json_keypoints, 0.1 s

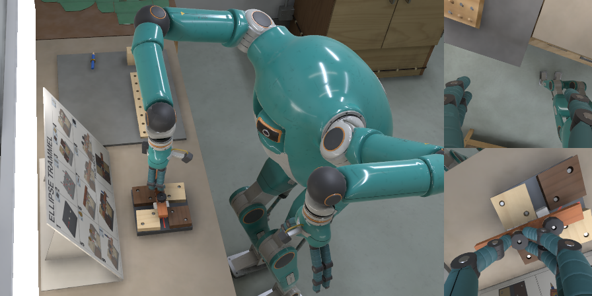R 489 27 68, -1 0 -100, 61 79 -1, 14, tips 0 -16 145, 12 14 146, -12 16 147. L 353 463 238, 0 0 -100, 0 -100 0, 126, tips 0 75 145, 12 -74 147, -12 -74 147. Base. Camera 929 986 1339, -37 -57 -73, -89 46 9
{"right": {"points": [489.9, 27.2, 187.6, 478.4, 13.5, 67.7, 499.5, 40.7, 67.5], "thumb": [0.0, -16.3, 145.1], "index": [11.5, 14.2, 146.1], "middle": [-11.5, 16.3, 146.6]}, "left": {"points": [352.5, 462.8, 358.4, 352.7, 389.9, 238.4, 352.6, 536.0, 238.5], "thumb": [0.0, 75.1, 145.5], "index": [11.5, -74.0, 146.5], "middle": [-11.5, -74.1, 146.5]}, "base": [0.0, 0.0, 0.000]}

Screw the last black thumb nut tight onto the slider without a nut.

{"right": {"points": [488.7, 27.5, 186.6, 478.7, 23.3, 66.7, 496.8, 32.4, 66.6], "thumb": [0.0, -1.3, 138.1], "index": [11.5, 2.8, 141.7], "middle": [-11.5, 2.1, 141.0]}, "left": {"points": [352.8, 462.7, 358.1, 352.9, 389.8, 238.1, 352.8, 535.9, 238.2]}, "base": [-0.1, -0.1, 0.000]}
